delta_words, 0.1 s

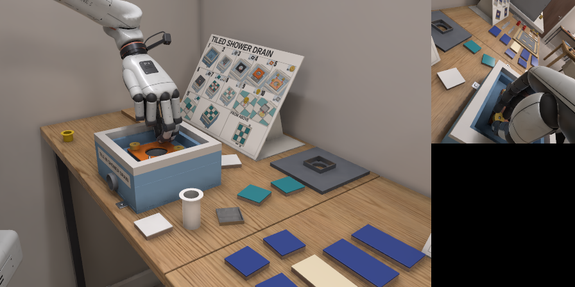R -128 392 935, 1 100 1, 58 0 -81, 13, tips 22 49 176, 34 84 178, 9 83 177, -15 61 79, -31 60 72. Base. Camera 492, 0 41 91, 100 -1 0

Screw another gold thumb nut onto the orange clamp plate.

R right 1 down 2 away 1 tipnear 1 cw 27 close 13t503517495i498492497m500492497r500500500l501500500 B500500500
